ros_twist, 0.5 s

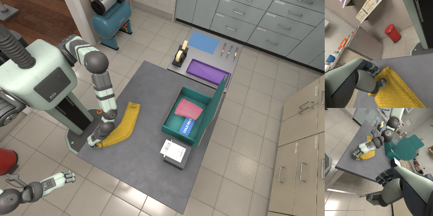R 421 -300 155, 0 1 -100, 42 91 1, 40, tips 13 13 104, 17 66 105, 3 65 105, -10 66 102. L 370 -91 13, 2 3 -100, 59 81 3, 9, tips 14 -33 101, 18 -53 104, 3 -56 104, -10 -56 102. Base. Camera 758 -142 929, -18 41 -89, 86 50 5

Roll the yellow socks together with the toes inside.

right_twist: {linear: {x: 0.000, y: 0.000, z: 0.000}, angular: {x: 0.00, y: 0.00, z: 0.00}}
right_gripper: {position: 0.040}
right_thumb: {thumb_x: 0.000, thumb_y: 0.000, thumb_z: 0.000}
right_index: {index_x: 0.000, index_y: 0.000, index_z: 0.000}
right_middle: {middle_x: 0.000, middle_y: 0.000, middle_z: 0.000}
right_ring: {ring_x: 0.000, ring_y: 0.000, ring_z: 0.000}
left_twist: {linear: {x: 0.004, y: 0.004, z: 0.002}, angular: {x: 0.00, y: 0.00, z: 0.00}}
left_gripper: {position: 0.000}
left_thumb: {thumb_x: 0.001, thumb_y: -0.008, thumb_z: -0.001}
left_index: {index_x: -0.001, index_y: 0.008, index_z: -0.001}
left_middle: {middle_x: 0.000, middle_y: 0.005, middle_z: -0.001}
left_ring: {ring_x: 0.000, ring_y: 0.007, ring_z: 0.000}
cmd_vel: {linear: {x: 0.000, y: 0.000}, angular: {z: 0.000}}
